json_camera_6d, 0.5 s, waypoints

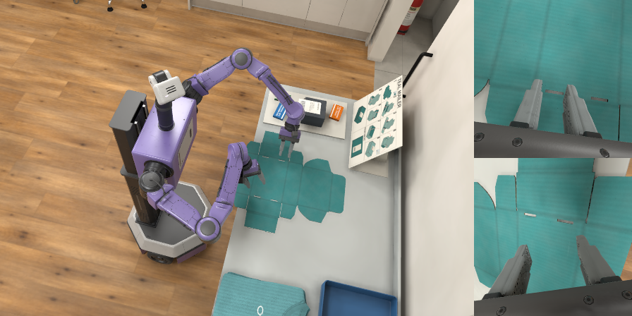R 83 108 1762, 39 63 67, -92 27 28, 61. L 227 -21 1886, -18 90 40, -97 -22 6, 30. Base. Camera 1630, 7 -52 -85
{"right": {"position": [0.083, 0.108, 1.762], "rotation": [0.002, 0.728, -0.686, -0.922, 0.266, 0.280], "gripper": 0.061}, "left": {"position": [0.227, -0.021, 1.886], "rotation": [-0.142, 0.380, -0.914, -0.974, -0.219, 0.060], "gripper": 0.030}, "base": [0.000, 0.000, 0.000]}

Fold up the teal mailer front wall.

{"right": {"position": [0.024, 0.050, 1.800], "rotation": [-0.213, 0.822, -0.529, -0.847, 0.115, 0.519], "gripper": 0.070}, "left": {"position": [0.226, -0.020, 1.886], "rotation": [-0.138, 0.375, -0.917, -0.973, -0.222, 0.055], "gripper": 0.031}, "base": [0.000, 0.000, 0.001]}
